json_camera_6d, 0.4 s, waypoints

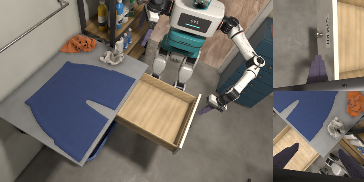R 27 -317 1044, -32 55 77, -14 -84 53, 128. L 441 149 1273, -47 50 73, -84 -51 -19, 0. Base. Camera 1201, 12 -54 -83
{"right": {"position": [0.027, -0.317, 1.044], "rotation": [-0.936, -0.063, -0.345, -0.139, -0.836, 0.531], "gripper": 0.128}, "left": {"position": [0.441, 0.149, 1.273], "rotation": [-0.277, 0.698, -0.660, -0.836, -0.514, -0.193], "gripper": 0.000}, "base": [0.000, 0.000, 0.000]}

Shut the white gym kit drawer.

{"right": {"position": [0.027, -0.317, 1.044], "rotation": [-0.936, -0.063, -0.345, -0.139, -0.836, 0.531], "gripper": 0.128}, "left": {"position": [0.435, 0.154, 1.280], "rotation": [-0.274, 0.697, -0.663, -0.836, -0.513, -0.193], "gripper": 0.000}, "base": [0.000, 0.000, 0.000]}
